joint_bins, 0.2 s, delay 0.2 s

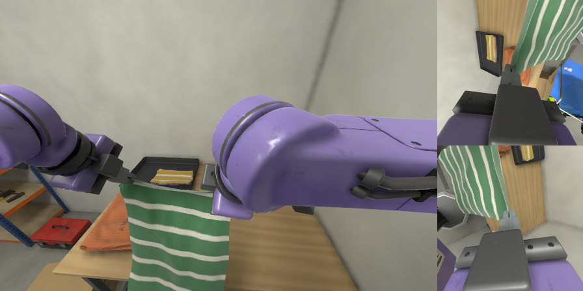R joints 154 31 84 118 -34 -92 30, 357 -4 1336, 54 17 -82, 84 -15 52, 2. L joints 155 67 74 125 -33 -110 -6, 403 218 1333, 52 -9 -85, -84 14 -53, 2. Torso joints 831. Base. Head 0 30. Camera 144 1 1572, 87 0 -50, 0 -100 0

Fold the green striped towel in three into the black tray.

128 128 128 128 128 128 128 1 128 128 128 128 128 128 128 0 128 169 128 125 128 128
